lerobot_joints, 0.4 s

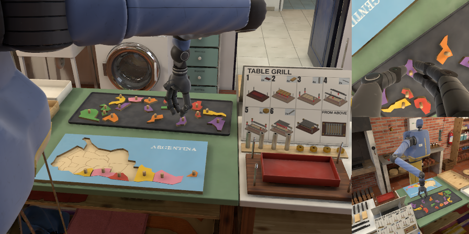R joints 78 55 -102 86 -66 -4 76, 773 -472 877, 2 4 -100, 71 70 4, 14, tips 0 -19 176, 15 18 178, -15 18 178. Torso joints 876. Base. Camera -636 -547 1670, 86 5 -50, 5 -100 -2
{"j1.pos": 78.2, "j2.pos": 54.6, "j3.pos": -101.6, "j4.pos": 86.1, "j5.pos": -66.3, "j6.pos": -4.4, "j7.pos": 76.3, "grip.pos": 9, "thumb_x.pos": 0.0, "thumb_y.pos": -19.0, "thumb_z.pos": 176.4, "index_x.pos": 15.2, "index_y.pos": 17.7, "index_z.pos": 177.9, "middle_x.pos": -15.2, "middle_y.pos": 17.7, "middle_z.pos": 177.8, "t1.pos": 875.6, "forward.pos": 0.0, "left.pos": 0.0, "turn_left.pos": 0.0}

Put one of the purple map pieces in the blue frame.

{"j1.pos": 76.1, "j2.pos": 53.4, "j3.pos": -99.5, "j4.pos": 80.8, "j5.pos": -66.1, "j6.pos": -4.9, "j7.pos": 88.0, "grip.pos": 9, "thumb_x.pos": 0.0, "thumb_y.pos": -18.9, "thumb_z.pos": 176.4, "index_x.pos": 15.2, "index_y.pos": 18.1, "index_z.pos": 177.9, "middle_x.pos": -15.2, "middle_y.pos": 17.3, "middle_z.pos": 178.6, "t1.pos": 875.1, "forward.pos": 0.0, "left.pos": 0.0, "turn_left.pos": 0.0}
